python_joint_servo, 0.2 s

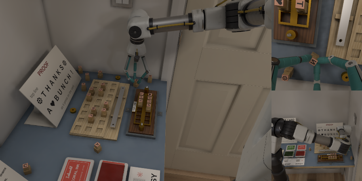R joints 38 61 -55 89 67 -77 23, 519 -485 37, 0 0 -100, 100 0 0, 9, tips 0 -19 199, 5 4 199, -5 4 199. Torso joints 489. Base. Camera 117 277 691, 35 -68 -64, -87 -49 5
arm.servo_j([0.660, 1.066, -0.962, 1.552, 1.169, -1.344, 0.401])
arm.gripper.move(0.009)
arm.move_thumb(0.000, -0.019, 0.199)
arm.move_index(0.005, 0.004, 0.199)
arm.move_middle(-0.005, 0.004, 0.199)
torso.move(0.489)
base.move(0.000, 0.000, 0.000)

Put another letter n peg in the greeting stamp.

arm.servo_j([0.694, 1.110, -0.938, 1.632, 1.197, -1.419, 0.406])
arm.gripper.move(0.000)
arm.move_thumb(0.000, -0.006, 0.195)
arm.move_index(-0.002, -0.006, 0.194)
arm.move_middle(0.000, -0.004, 0.196)
